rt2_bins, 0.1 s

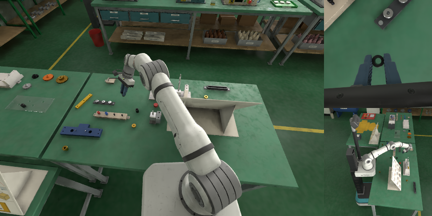R 657 385 59, -30 36 -88, 76 65 1, 19. Base. Head -2 53. Camera -2 148 764, 60 -2 -80, -4 -100 0

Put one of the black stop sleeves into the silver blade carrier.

0 128 115 141 128 128 130 255 128 128 128 128 128
